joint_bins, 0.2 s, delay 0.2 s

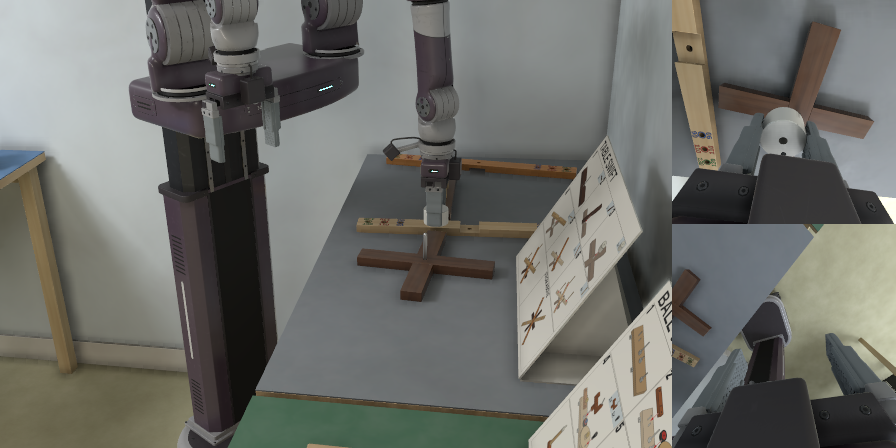R joints 15 0 18 135 0 28 -10, 291 -252 336, 0 0 -100, -10 -99 0, 94. L joints -9 34 51 88 -2 7 42, 375 139 107, 0 0 -100, 50 -86 0, 47. Torso joints 860. Base. Camera 1244 -1006 739, -65 64 -41, 72 70 -4

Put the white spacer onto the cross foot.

128 128 128 128 128 128 128 255 119 130 128 126 128 129 137 101 128 128 128 128
